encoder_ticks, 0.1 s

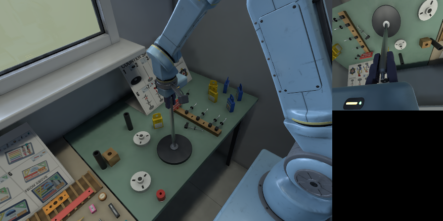R joints 0 26 0 117 -11 42 -8, 496 -1 283, 0 0 -100, 5 100 0, 15. Torso joints 574. Base. Camera 126 354 738, 54 -49 -69, -73 -68 -8
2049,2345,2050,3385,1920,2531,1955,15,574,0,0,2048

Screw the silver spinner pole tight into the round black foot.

1982,2351,1964,3379,1984,2535,2205,0,574,0,0,2048
